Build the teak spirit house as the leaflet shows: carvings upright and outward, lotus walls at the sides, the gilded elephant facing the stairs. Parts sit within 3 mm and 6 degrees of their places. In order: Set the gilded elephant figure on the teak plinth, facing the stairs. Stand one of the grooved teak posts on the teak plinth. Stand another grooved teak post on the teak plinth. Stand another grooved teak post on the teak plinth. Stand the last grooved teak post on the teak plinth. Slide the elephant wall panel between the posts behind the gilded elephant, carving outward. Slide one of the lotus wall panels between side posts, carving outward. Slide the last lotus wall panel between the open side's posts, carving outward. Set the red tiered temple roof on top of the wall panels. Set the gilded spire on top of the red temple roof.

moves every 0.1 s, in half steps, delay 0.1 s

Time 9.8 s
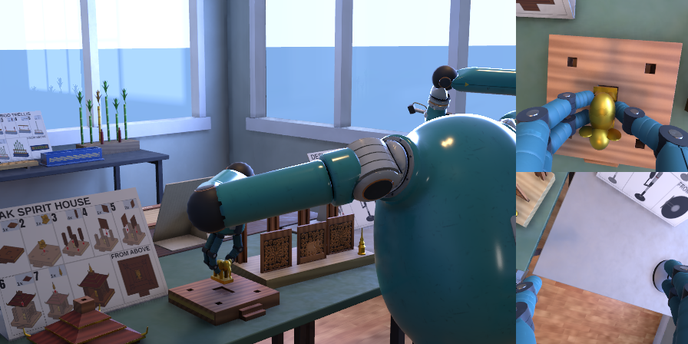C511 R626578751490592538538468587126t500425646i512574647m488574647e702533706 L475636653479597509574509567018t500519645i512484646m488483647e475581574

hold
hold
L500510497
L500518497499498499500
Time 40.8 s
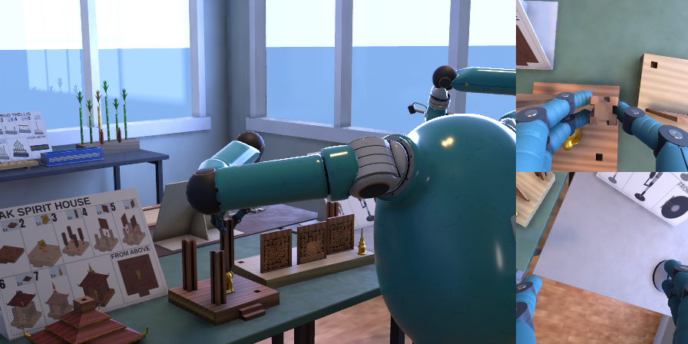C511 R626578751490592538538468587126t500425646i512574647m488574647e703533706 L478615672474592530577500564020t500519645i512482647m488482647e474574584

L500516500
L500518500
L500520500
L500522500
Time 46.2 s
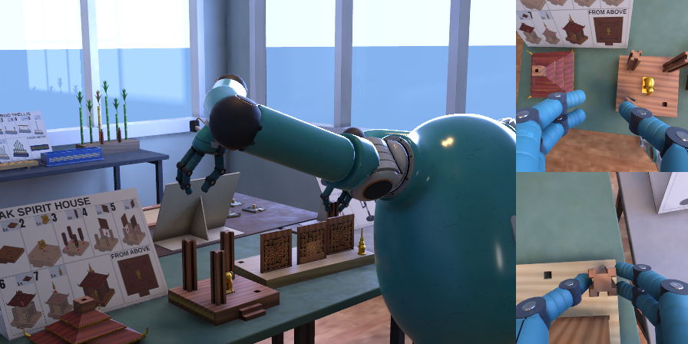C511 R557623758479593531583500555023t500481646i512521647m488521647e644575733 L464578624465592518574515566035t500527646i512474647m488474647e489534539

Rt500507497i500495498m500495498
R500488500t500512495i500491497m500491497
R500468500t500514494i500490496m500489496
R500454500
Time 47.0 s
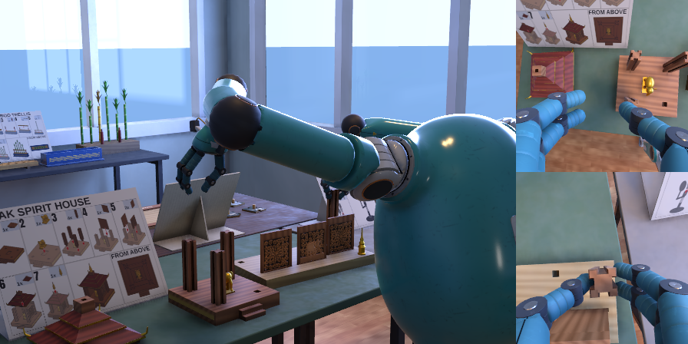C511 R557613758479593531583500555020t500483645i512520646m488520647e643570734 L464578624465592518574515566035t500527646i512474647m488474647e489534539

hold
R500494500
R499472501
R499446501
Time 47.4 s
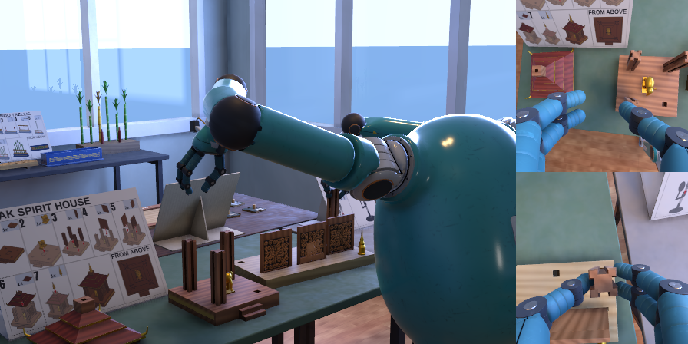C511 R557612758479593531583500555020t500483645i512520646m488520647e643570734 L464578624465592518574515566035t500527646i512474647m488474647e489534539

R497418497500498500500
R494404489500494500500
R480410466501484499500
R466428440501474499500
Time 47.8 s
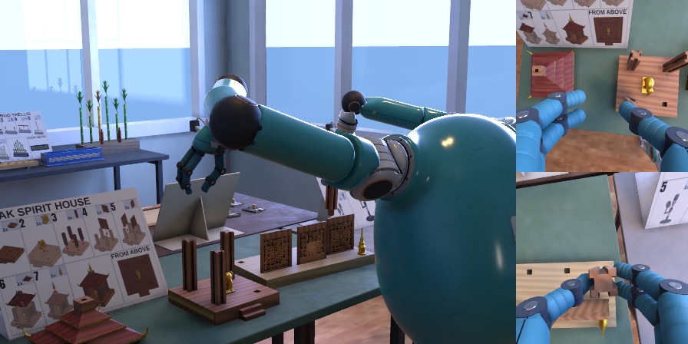C511 R556593756478593530581500558020t500483645i512520647m488520647e641562735 L464578624465592518574515566035t500527646i512474647m488474647e489534539

R458452423503466497500
R454470416504464499500
R454486414504462499500
R454494414504462499500
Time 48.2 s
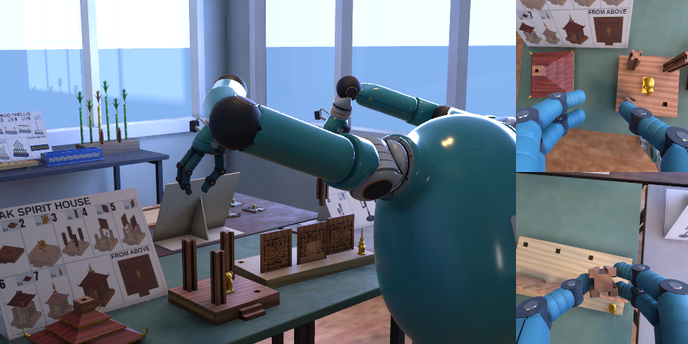C511 R545584736471592526561497579020t500483645i512520647m488520647e631556733 L464578624465592518574515566035t500527646i512474647m488474647e489534539

R454498414503462500500
R454498414503462500500
R454500416504462499500
R452500415504462499500
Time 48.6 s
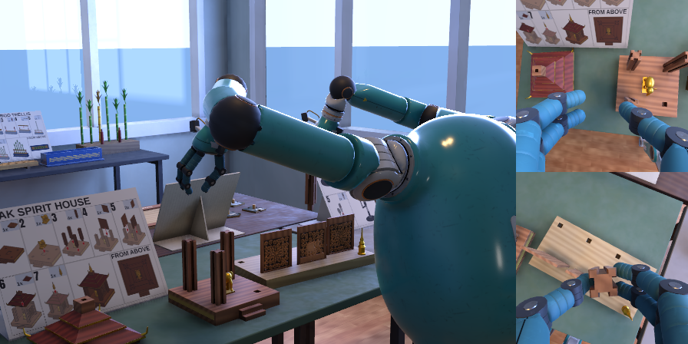C511 R536583719466592521539494592020t500483645i512520647m488520647e624556731 L464578624465592518574515566035t500527646i512474647m488474647e489534539

R452500415503462497500
R454500416501462499500
R454498416501462499500
R454498416500462497500
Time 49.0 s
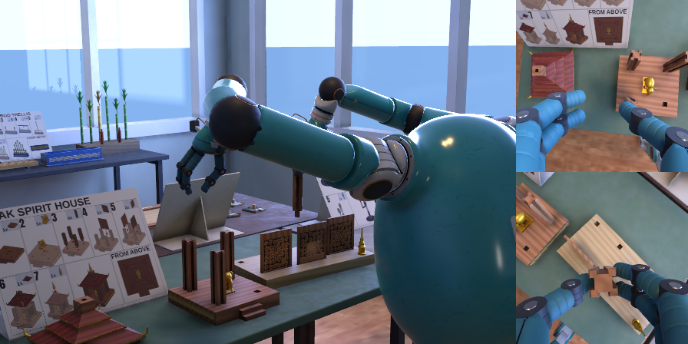C511 R526584700463592513511491599020t500483645i512520647m488520647e612555727 L464578624465592518574515566035t500527646i512474647m488474647e489534539

R454498416499462496500
R455500418499464496500
R455500418497462497500
R454500419496462499500
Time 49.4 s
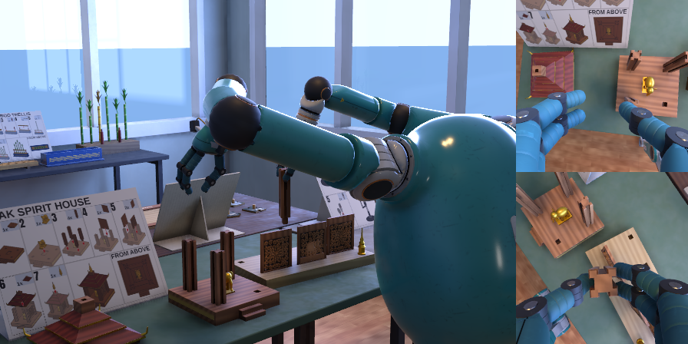C511 R516583681464593502482491598020t500483645i512520647m488520647e599554719 L464578624465592518574515566035t500527646i512474647m488474647e489534539

R454504419496462499500
R454508419496462499500
R455520421496464499500
R456532422494464500500
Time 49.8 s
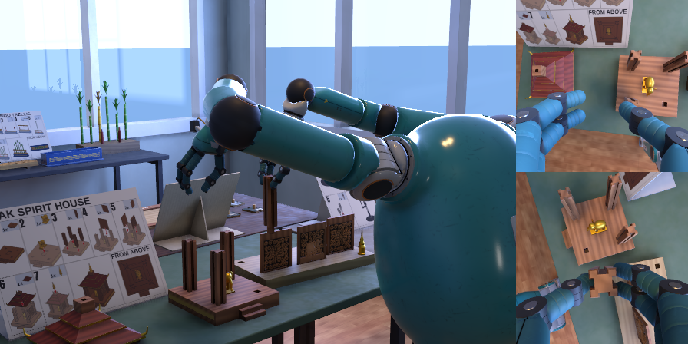C511 R506585663468594489454495589020t500483645i512520647m488520647e587553708 L464578624465592518574515566035t500527646i512474647m488474647e489534539

R465558436494470503500
R473580453496478504500
R487586476499488501500
R497580492e501554499
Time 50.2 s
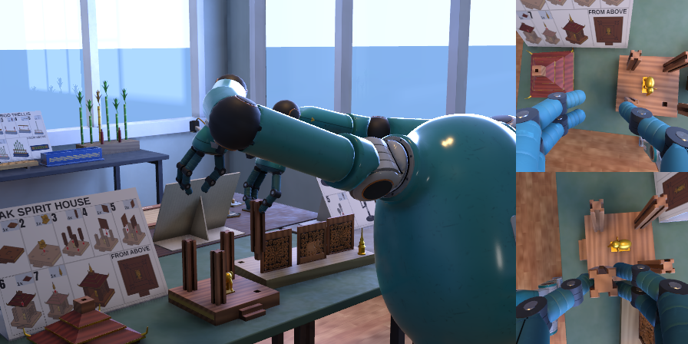C511 R498599650470593479437497577020t500483645i512520647m488520647e580560699 L464578624465592518574515566035t500527646i512474647m488474647e489534539

R501566499499500501500e506546503
R501548501e506532503
R500522503
hold
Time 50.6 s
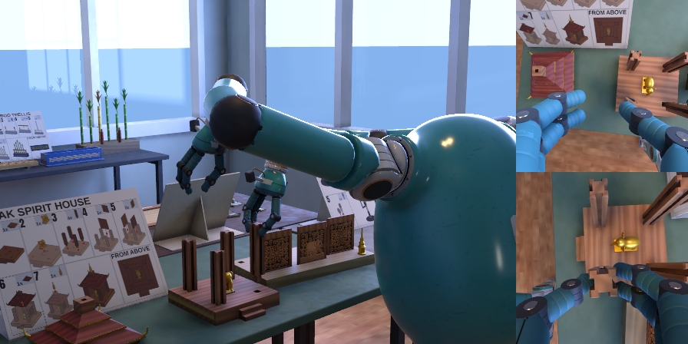C511 R498612650470593479436497577020t500483645i512520647m488520647e580570699 L464578624465592518574515566035t500527646i512474647m488474647e489534539

R500500500
hold
R500502500
R500508500501502499500
R497516500503504500500
R497518500
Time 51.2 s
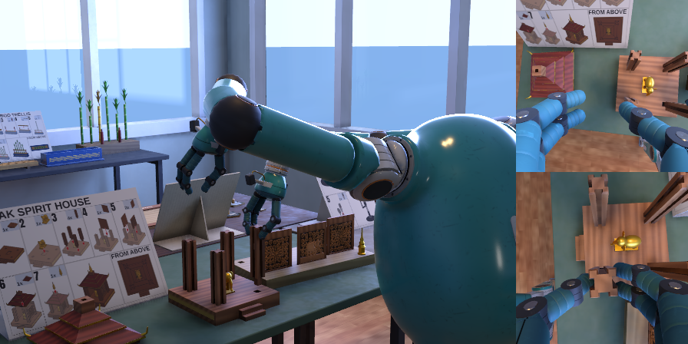C511 R498613650470593479437497577020t500483645i512520647m488520647e580571699 L464578624465592518574515566035t500527646i512474647m488474647e489534539

R500518500
R500516500
R500516500
R500520500
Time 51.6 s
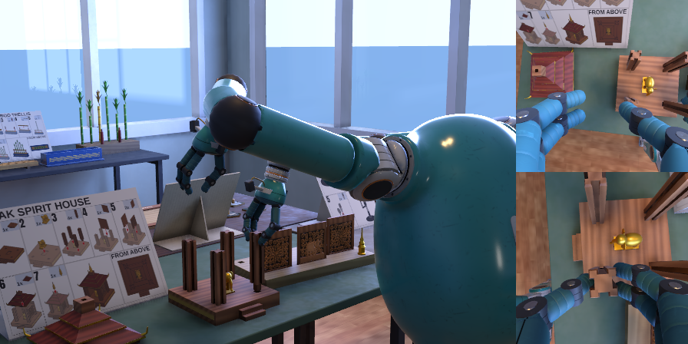C511 R498617650470593481438496578020t500483645i512520647m488520647e580572699 L464578624465592518574515566035t500527646i512474647m488474647e489534539

R501522499
R501522499
R500520500
R500514500
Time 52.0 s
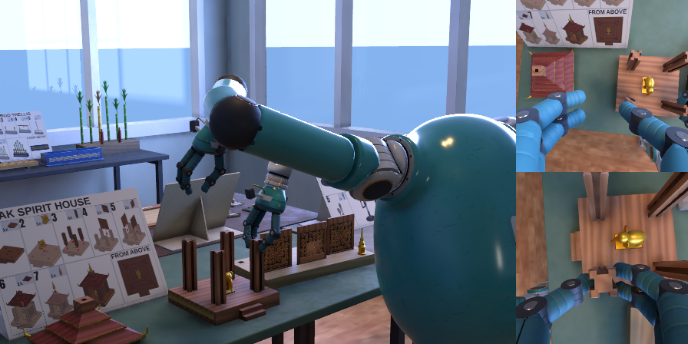C511 R498622650470593481438496578020t500483645i512520647m488520647e581575699 L464578624465592518574515566035t500527646i512474647m488474647e489534539

Rt500512496i500489496m500489496
hold
hold
R500506500t500509497i500492498m500492498
R500504500t500503499i500497499m500497499
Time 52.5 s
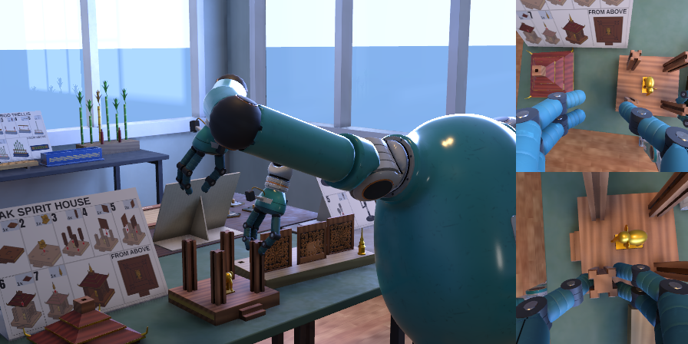C511 R498623650469593480438496578020t500482645i512519646m488520646e581575698 L464578624466592518574515566035t500527646i512474647m488474647e489534539

Rt500499500i500501500m500501500
R500504500t500498500i500502500m500502500
Rt500497500i500503500m500503500
Rt500496500i500504500m500504500
Rt500493500i500505500m500505500
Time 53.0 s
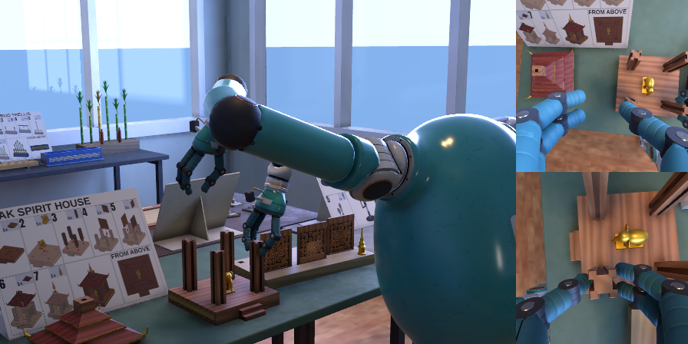C511 R498623650470593481438496578026t500479646i512522646m488522646e581576698 L464578624466592518574515566035t500527646i512474647m488474647e489534539

Rt500495500i500503500m500502500
Rm500501500
R500484500
R500460500
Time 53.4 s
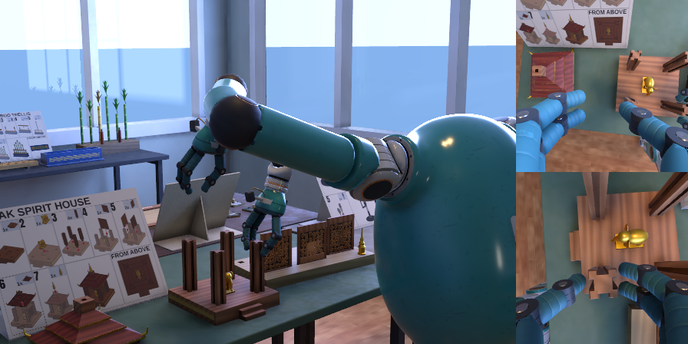C511 R498623650470593481438496578034t500474646i512526646m488525646e581576698 L464578624465592518574515566035t500527646i512474647m488474647e489534539

R503446503
R507444507 Lt500498500i500502500m500502500
R527448521504502499500 L511506514500508500500t500495500i500505500m500506500
R552456541508502500500 L527512533499518499500t500495500i500505500
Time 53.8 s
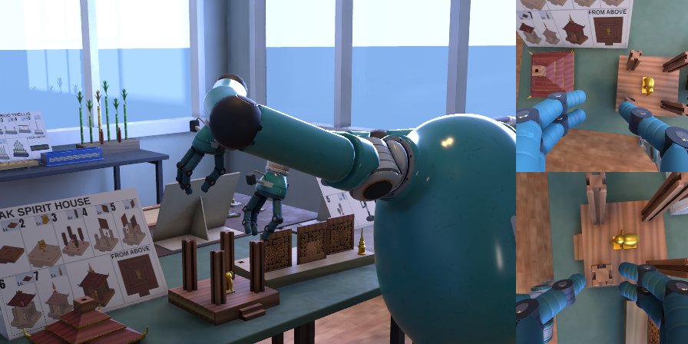C511 R500611651469593481438495578035t500474646i512526646m488525646e580570700 L464578624466592518574515565034t500526646i512475647m488475647e489534539

R569464555511502500500 L545518554497528500500t500499500i500501500m500501500
R579470562514502500500e555486561 L561524570496536501500t500495499i500504499m500504499
R582474563514502500500 L566526575494538503500t500499500i500501500m500501500
R582478563514502500500 L566528578494540503500t500494499i500505499m500505499
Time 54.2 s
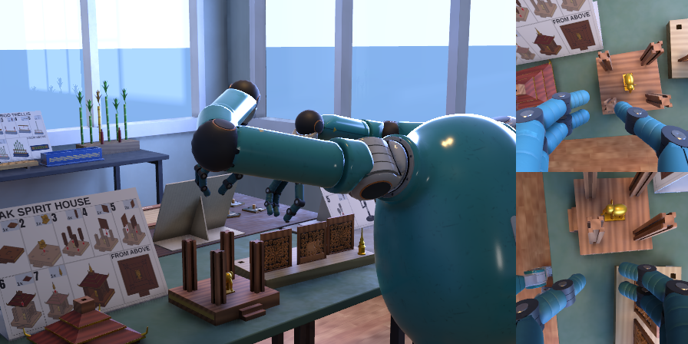C511 R515603663468594491439487579035t500474646i512526646m488525646e590565712 L475583636470593523587517546024t500521645i512479646m488480647e480546549

R582480563514502500500 L568528579496542501500t500500501i500501500m500501500
R583482564513502499500 L569528578496540501500
R585482565513502499500 L569528578494540503500t500502500
R582484563513502499500 L566528578493540504500
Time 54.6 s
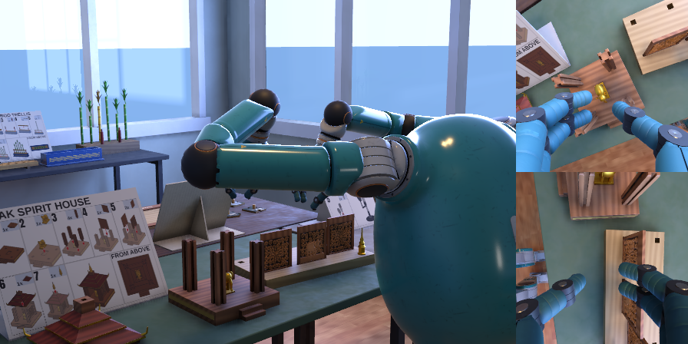C511 R533599678467594501441479578035t500474646i512526646m488525646e605561724 L490589654476593528597520517021t500520646i512481646m488482646e473558572

R582484563514502497500 L566528578492540503500e504506598
R582482563514502497500 L569528578490540504500m500499500e511494596
R583482564511502497500 L568526577489540503500
R583482564510502496500 L566526578487540501500
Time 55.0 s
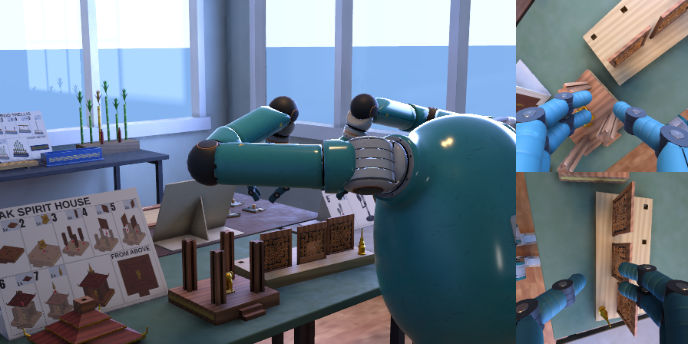C511 R551595692468594511442471576035t500474646i512526646m488525646e624558732 L505595671482595527596523485022t500521645i512481646m488481646e474561594

R582484563511502494500 L566528578484540501500
R582482563511502494500 L568528579483542500500e544500601
R582482563509502494500 L568528579482542499500e549482595
R580482564509502494500 L565528579480540497500e556484591
